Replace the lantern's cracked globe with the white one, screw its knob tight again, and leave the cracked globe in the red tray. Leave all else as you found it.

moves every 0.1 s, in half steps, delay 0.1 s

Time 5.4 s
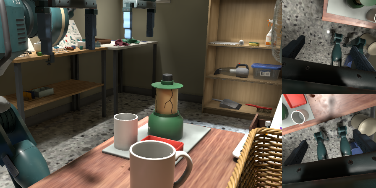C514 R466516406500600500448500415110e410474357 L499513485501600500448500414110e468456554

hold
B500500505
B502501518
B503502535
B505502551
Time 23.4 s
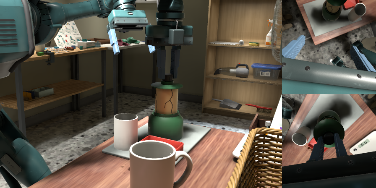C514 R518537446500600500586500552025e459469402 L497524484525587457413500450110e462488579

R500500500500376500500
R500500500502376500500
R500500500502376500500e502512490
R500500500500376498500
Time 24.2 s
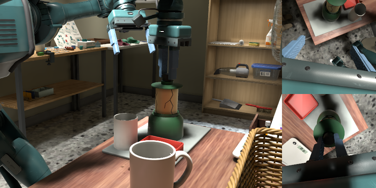C514 R518537446500600500431500573025e461476398 L497524484525587457413500450110e462488579

R500498498502376500500
R500498498500376500500
R500500500500376498500e501508496
R500500500500376498500
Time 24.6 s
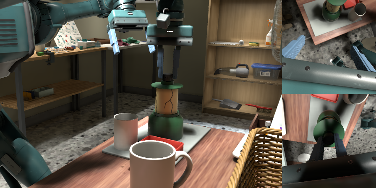C514 R518537446500600500400500492025e462480396 L497524484525587457413500450110e462488579

R500498498500376500500
R500498498500378500500
R500498498500378498500
R500500500500376498500
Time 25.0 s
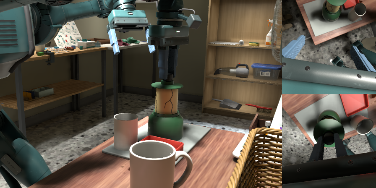C514 R518537446500600500443500418025e462482396 L497524484525587457413500450110e462489579

R500500500500376498500
R500500500500384500500e500502500
R500498500500426500500
R500500500500470500500
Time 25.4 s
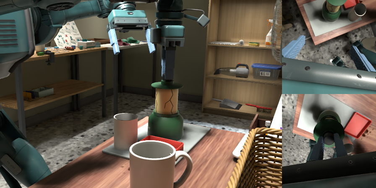C514 R518536446500600500517500402025e463484395 L497524484525587457413500450110e462489579

hold
hold
R500498500502502500513
hold
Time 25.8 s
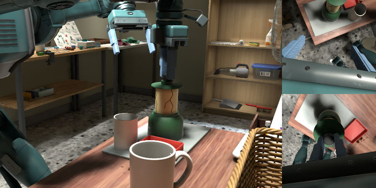C514 R518537446500600500539500408025e463484395 L497524484525587457413500451110e462489579

R500500500500500500500
hold
R500500500500508500500
R500500500500550500500
